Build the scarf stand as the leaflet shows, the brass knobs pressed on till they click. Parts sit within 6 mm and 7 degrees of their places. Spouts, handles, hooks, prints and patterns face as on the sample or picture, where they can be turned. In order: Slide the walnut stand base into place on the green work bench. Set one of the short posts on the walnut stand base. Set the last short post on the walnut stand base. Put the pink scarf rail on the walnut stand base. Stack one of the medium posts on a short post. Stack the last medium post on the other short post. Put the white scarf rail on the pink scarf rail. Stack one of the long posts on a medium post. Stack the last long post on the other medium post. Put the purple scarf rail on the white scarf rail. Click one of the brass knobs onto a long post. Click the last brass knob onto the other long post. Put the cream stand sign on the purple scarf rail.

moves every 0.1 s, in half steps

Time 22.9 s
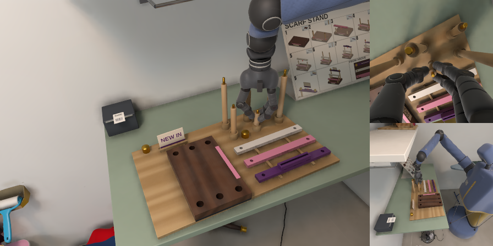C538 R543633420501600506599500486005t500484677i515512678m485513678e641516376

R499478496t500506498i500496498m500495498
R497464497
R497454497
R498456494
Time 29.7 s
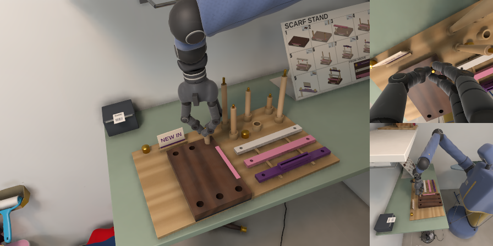C538 R499627401504600504599496486000t500489677i515511678m485503676e599511376

R498502499
R499494498
hold
R499496496i500496499
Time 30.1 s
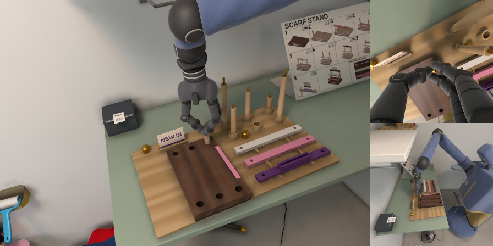C538 R499626401504600503599496486000t500491676i515508677m485504677e599510376

hold
hold
R499488498
R499478498t500499499i500503500m500504500
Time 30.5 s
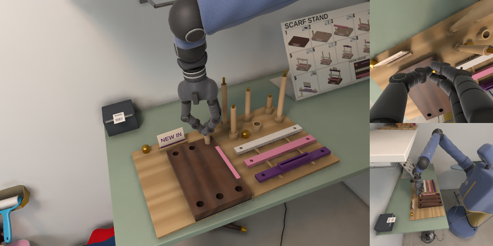C538 R499625401504600503599496486000t500491676i515506677m485504677e600510375

R499468498t500490500i500511501m500513501
R502462499502498499500t500484501i500517501m500518501
R512458505504496501500t500486501m500516501
R524458511505494503500e530476482
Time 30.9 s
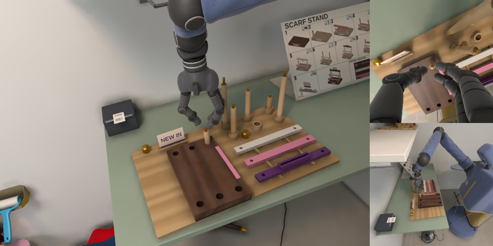C538 R500618402504600505599497487020t500477677i515521678m485520678e602506372

R544454520507490504500
R561448528510488505500
R573452534510488505500
R576462538510488505500
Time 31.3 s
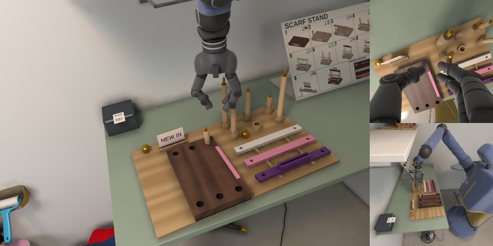C538 R513608408499599511600502495027t500475676i515524678m485524678e618500367

R580476543509488508500e598500487
R581488546509488510500
R574498553507492508500
R562502559506494505500
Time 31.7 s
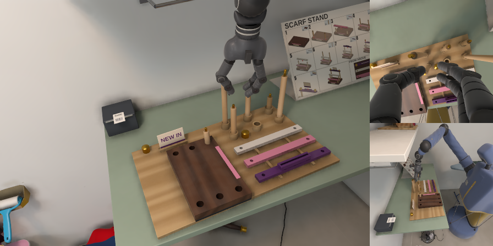C538 R530605419491598517600508504027t500475676i515524678m485524678e639502365

R548508569502496501500
R540512576e515520514
R537516572497502497500e496516516
R537518560494502494500
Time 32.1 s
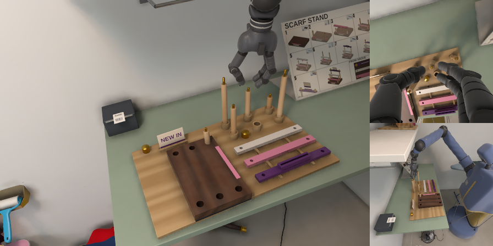C538 R540608435491598516599509505027t500475676i515524678m485524678e643506368

R539522545493502492500
R545524532491502492500
R551530516491504492500
R554536505493504492500
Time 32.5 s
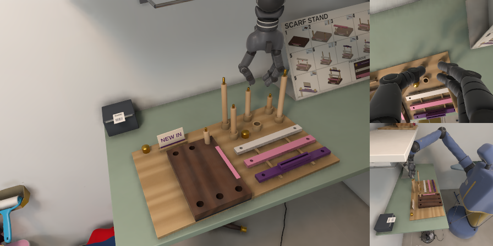C538 R551614443496600509600503503027t500475676i515524678m485524678e643509371

R543532497494504494500
R530526495496504495500
R515522493
R505516494499500498500
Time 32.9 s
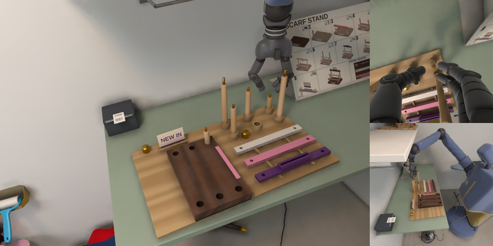C538 R558621442500600506600500501027t500475676i515524678m485524678e645512372

R499508498
hold
hold
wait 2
R499502496
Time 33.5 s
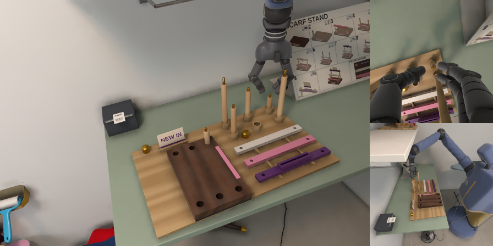C538 R558622443500600506600500501027t500475676i515524678m485524678e645513373

R501510496
R501520496e500510506
R499528496
R499532496
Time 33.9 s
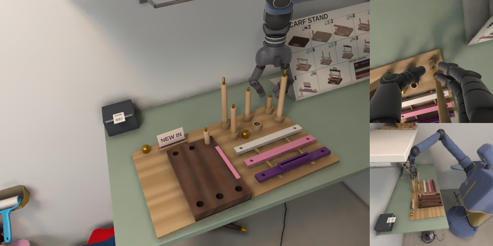C538 R559627442500600506600500501027t500475676i515524678m485524678e645514374

R499530498
R499522498
R499514498
R499506498
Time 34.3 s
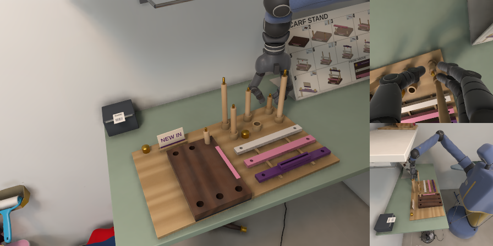C538 R559633442500600506600500501027t500475676i515524678m485524678e646517376

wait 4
R498496499
hold
hold
R499496498
hold
hold
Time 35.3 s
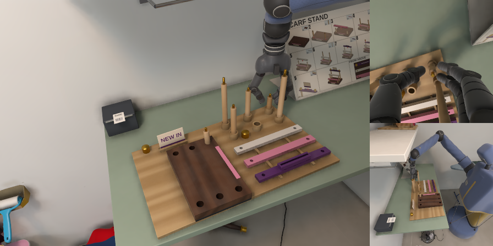C538 R559633442500600506600500501027t500475676i515524678m485524678e646517376

Rt500505500i500495500m500495500
hold
Rt500505500i500495500m500495500
Rt500505500i500495500m500495500
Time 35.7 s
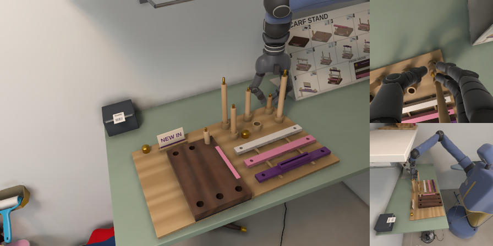C538 R559633442500600506600500501016t500480676i515519678m485519678e646517376

Rt500505500i500495500m500495500
Rt500505500i500495500m500495500
Rt500505500i500494500m500495500
Rt500499500i500494500m500495500
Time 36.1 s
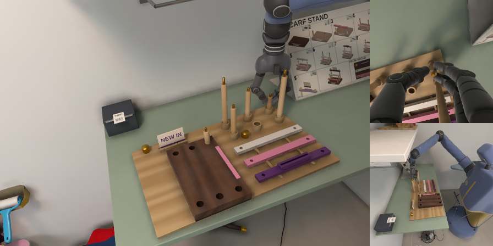C538 R559633442500600506600500501007t500484677i515514679m485514679e646517376

Rt500501499i500498499m500499499
Rt500505498i500497498m500497498
Rt500509497i500497498m500497498
Rt500509497i500495498m500496499
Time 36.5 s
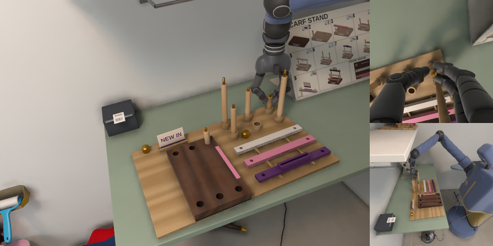C538 R559633442500600506600500501005t500485676i515513678m485513678e646517376

R499492496m500495498
R499482496i500493497
R498468499
R498454499
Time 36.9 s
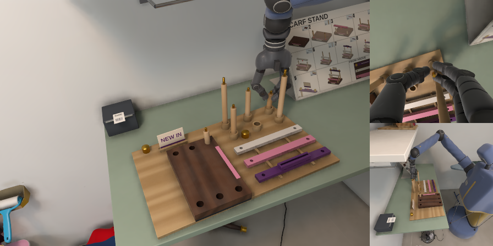C538 R559628442500600506600500501004t500486676i515511677m485513678e646516375

R494448495501498498500i500496498m500494498
R491450497503496495500t500506498i500498500
R479448494503492491500t500504498i500499500m500495498e454462485
R467442489506486484500
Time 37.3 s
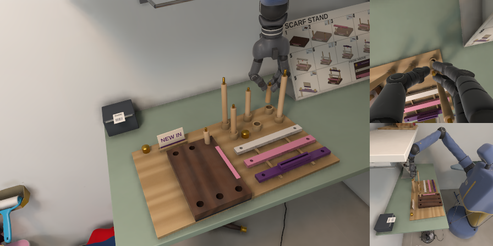C538 R556617442505600508600495506004t500486676i515512678m485514678e641509371

R461440481504484480500t500505498i500498499
R462450472502486480500
R468462462502492485500
R470476450501496489500e451472477
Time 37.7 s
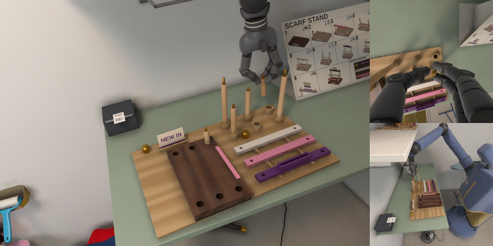C538 R549608435516598511597482514004t500486676i515511677m485514678e625499365

R470486434500498492500e457460463
R466494416499502496500e473466466
R463502405500504500500e499482484
R463512400499504504500t500506498m500494498e516498497
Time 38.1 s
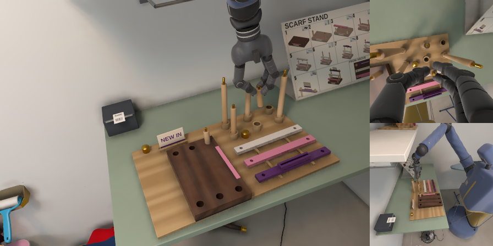C538 R541608417519598511597480513004t500486676i515511677m485514678e619492358

R465516400496506507500i500497499e524504503
R463518398497506509500t500507497m500493498e523510506
R462516396497506509500e521512508
R462518396497506509500e516512512
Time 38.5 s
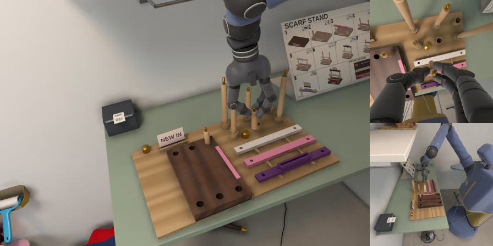C538 R533612395513599510599486509003t500486676i515511677m485514678e623492358

R461518399497506509500e513512515
R461518399497506509500e509514516
R463518398495506510500e505516515
R462518396495506510500e502520520
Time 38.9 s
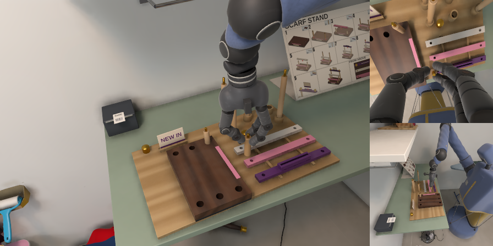C538 R525617373507599508600493505003t500486676i515511677m485514678e624493360

R465518404497506509500e497530532
R468518416497506509500e492528530
R473516433496504507500
R480514449497502505500
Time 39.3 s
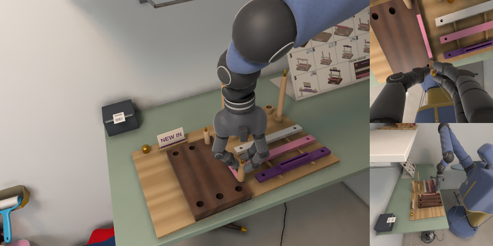C538 R519621356502600507600498501003t500486676i515511677m485514678e621497364

R486512469497502503500
R492514486t500505498i500498499
R497512497t500504499i500499500m500494498
R499504498
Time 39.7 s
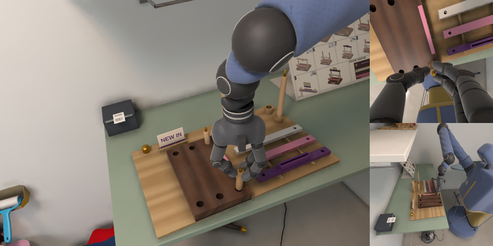C538 R518624354501600506600499501004t500486676i515512678m485514678e619499366

hold
Rt500505498m500495498
hold
R496496499498500499500
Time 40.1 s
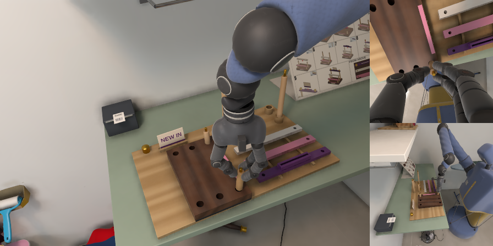C538 R518624353501600505600499501004t500486676i515512678m485514678e619499366

R494492500494500495500
R492494500494500494500
R492500500494500495500
R496506499497500497500
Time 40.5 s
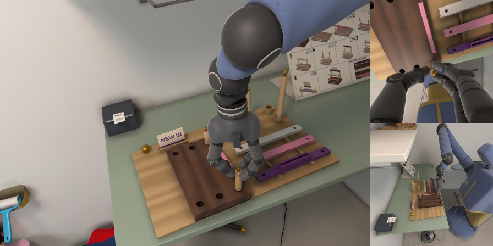C538 R517623354504600501600496501004t500486676i515512678m485514678e617500367

R499510498
R499510496
R497508497
R498508499t500505498m500493498
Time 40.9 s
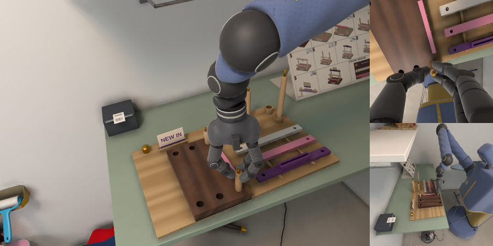C538 R517625354505600501600495501004t500486676i515512678m485514678e616501368

Rt500506497i500498499m500493497
Ri500497499
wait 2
R499502498t500503499i500499500m500497499
Rt500500501i500500501m500500501
Rt500499500i500502500m500501500
R499500498t500497500i500503500m500503500
R499492496t500496499i500504499m500504499
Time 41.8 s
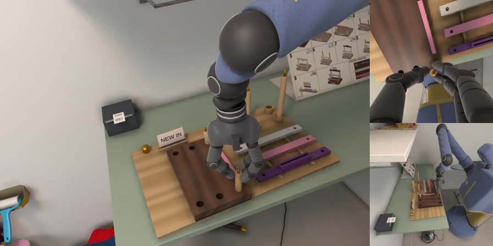C538 R517625354505600501600495501007t500484676i515513677m485515678e615501368

R497482497i500504500m500503500
R495476497i500503500m500502500e507488488
R494478495
R497486497i500502500
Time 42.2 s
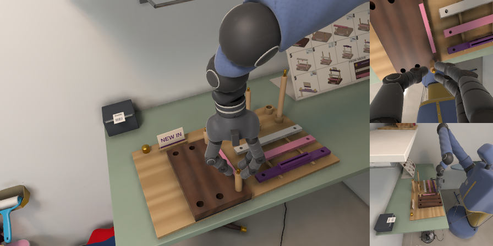C538 R516621354505600501600495501013t500481675i515517677m485518678e616498366

R498494499t500499501
hold
Rt500499501i500501501
hold
Rt500499500
hold
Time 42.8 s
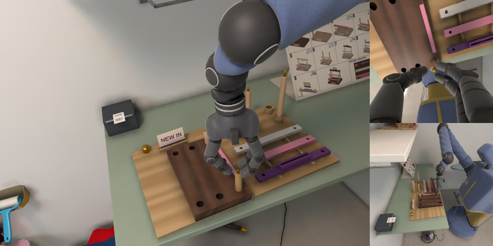C538 R516621354505600501600495501016t500480677i515519678m485518678e616498365

R499500496
hold
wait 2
Rt500505500i500494499m500496500
R499500498
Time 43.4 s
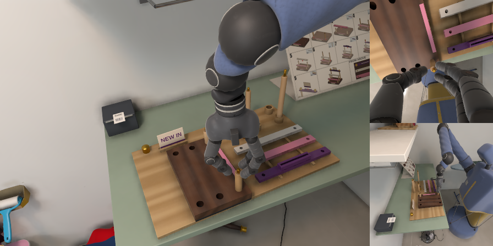C538 R516621353505600501600495501015t500480676i515518678m485518678e616498366

Rt500505500i500495500m500496500
Rt500505500i500496500m500496500
Rt500505500i500496500m500496500
Rt500505500i500495500m500496500
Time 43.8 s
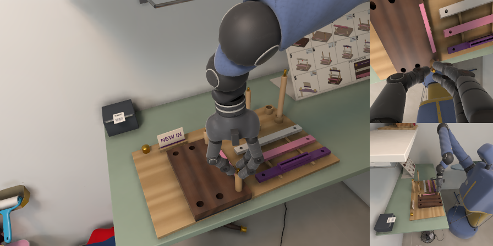C538 R516621354505600501600495501002t500487676i515512678m485513678e616499366

R498502499t500505500i500496500m500496500
R499508498i500496500m500496500
R499512496t500501500i500499500m500499500
R499518496t500503498i500498499m500499499
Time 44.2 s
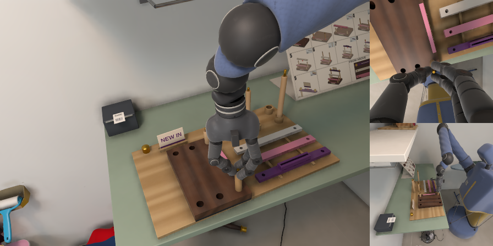C538 R516622354505600501600495501000t500491677i515508678m485509678e616499366

R499526498t500504498i500498499m500498499
R501530498
R501530498
R499528498
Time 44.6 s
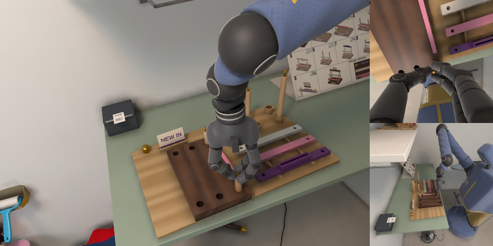C538 R516626353505600501600495501000t500491676i515507677m485509677e614501368

R499522498
R499522498
R499518498
R499510498
